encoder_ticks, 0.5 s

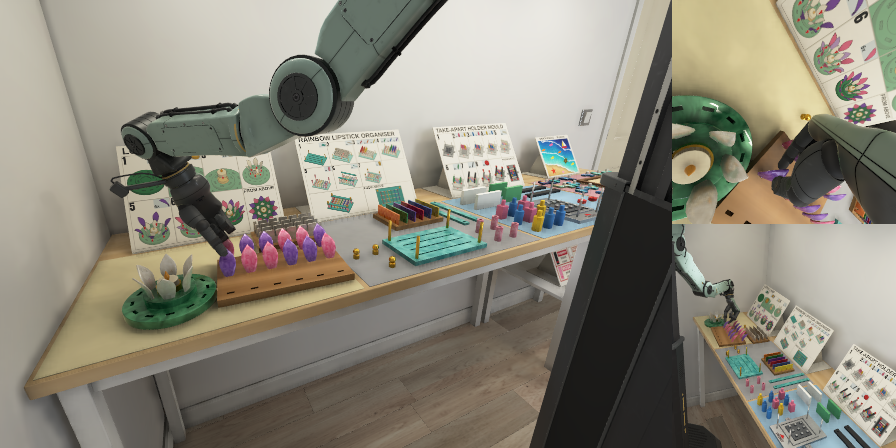R joints 7 38 49 -20 -101 39, 606 -108 67, -64 20 -74, 38 -76 -53, 3, tips 19 40 148, 21 72 150, 7 52 90, -14 48 79. Torso joints 832. Base. Camera 209 425 357, 24 -90 -36, -97 -25 -2
2124,2477,2608,1824,894,2488,3,19,40,148,21,72,150,7,52,90,-14,48,79,832,0,0,2048

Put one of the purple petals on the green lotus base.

2123,2457,2622,1825,900,2492,0,19,45,148,21,65,150,7,52,90,-14,48,79,832,0,0,2048
